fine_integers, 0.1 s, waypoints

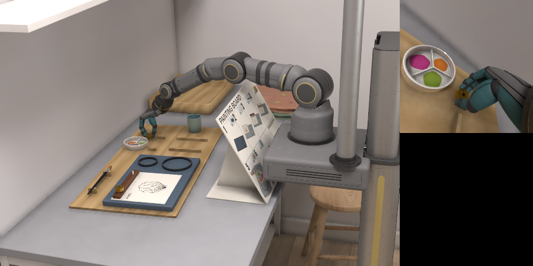R 693 -164 28, 0 0 -100, 97 -25 0, 18, tips 13 24 104, 21 53 105, 5 55 104. Base. Camera -179 1725 885, 31 -87 -38, -95 -32 -4
69316,-16392,2787,24818,19227,-46,1808,1269,2355,10411,2067,5338,10502,542,5508,10448,0,0,0

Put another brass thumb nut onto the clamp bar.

67359,-14100,7455,24838,19209,-69,395,1463,4053,9817,1815,4405,10153,499,4610,10056,23,97,0
